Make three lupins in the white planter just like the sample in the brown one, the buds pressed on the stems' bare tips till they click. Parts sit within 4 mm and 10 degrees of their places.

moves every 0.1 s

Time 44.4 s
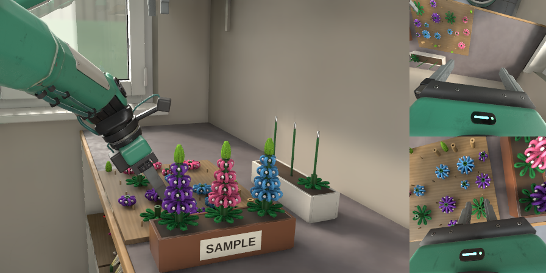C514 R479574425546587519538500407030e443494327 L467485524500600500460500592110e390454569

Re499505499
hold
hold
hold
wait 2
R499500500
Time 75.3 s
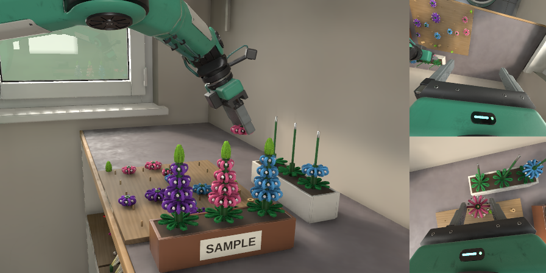C514 R525551472547587519537500407055e468483378 L467485524500600500460500592110e390454569

R534473466
R533473467e495493487
R531475468
R524480476
R515487484
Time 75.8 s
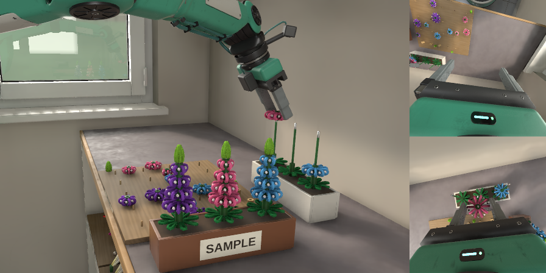C514 R541540458547586519537500407055e465480370 L467485524500600500460500592110e390454569

R506493493
R501496498
hold
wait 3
R498499501
R498499502
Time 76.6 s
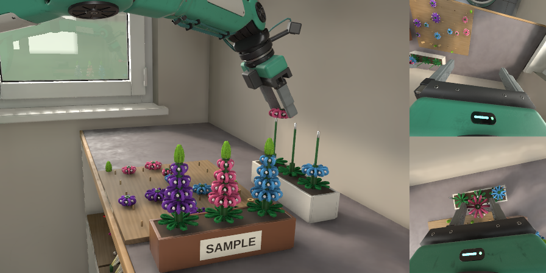C514 R543539457547586518537500407055e465480369 L467485524500600500460500592110e390454569

hold
hold
hold
R506498503
R514499506
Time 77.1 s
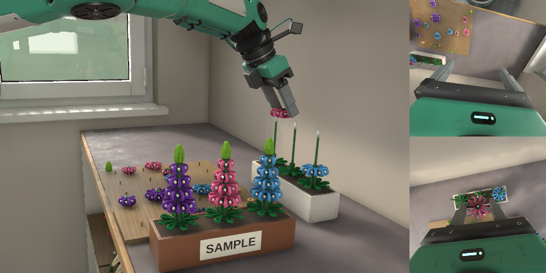C514 R545539458547586519537500407055e465480370 L467485524500600500460500592110e390454569

R517500507
R516501506500500500500
R511500505
R507501503
R502502501
